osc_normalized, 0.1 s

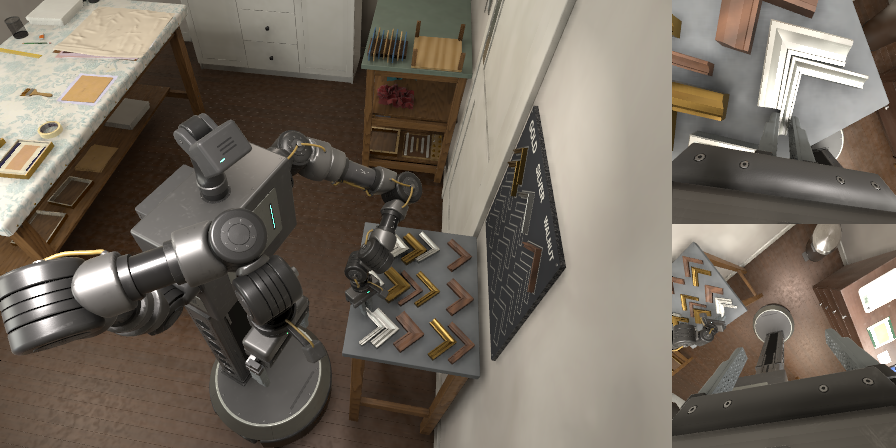R 393 -233 1476, 0 0 -100, 0 -100 0, 110. L 370 186 883, 24 -9 -97, -38 -92 0, 15. Base. Camera 622 -438 2198, -31 53 -79, 87 49 -1

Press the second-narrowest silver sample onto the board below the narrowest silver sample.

[0.000, 0.000, 0.000, 0.000, 0.000, 0.000, -1.00, 0.030, 0.014, 0.081, -0.040, -0.046, -0.007, 1.00, 0.000, 0.000, 0.000]
